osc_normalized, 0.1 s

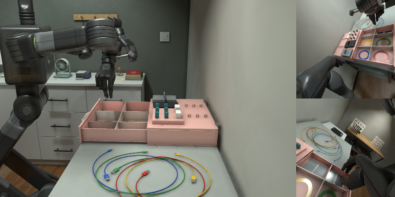R 341 -198 994, 0 -9 -100, -30 -95 9, 17, tips 15 31 125, 24 63 126, 6 63 125, -10 40 66, -21 39 59. L 457 209 1086, 0 1 -100, -57 82 0, 96, tips 15 12 123, 21 -106 124, 4 -106 125, -13 -107 122, -28 -104 102. Base. Camera 289 -1292 1324, 19 93 -31, 98 -20 0

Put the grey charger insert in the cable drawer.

[-0.001, 0.013, 0.003, -0.004, 0.000, 0.000, 0.64, 0.000, 0.000, 0.000, 0.000, 0.000, 0.000, 0.000, 0.000, 0.000, 0.000, 0.000, 0.000, 0.000, 0.000, 0.000, -0.001, 0.014, -0.002, -0.004, 0.000, 0.000, -1.00, 0.000, 0.000, 0.000, 0.000, 0.000, 0.000, 0.000, 0.000, 0.000, 0.000, 0.000, 0.000, 0.000, 0.000, 0.000, -0.013, 0.118, -0.039]
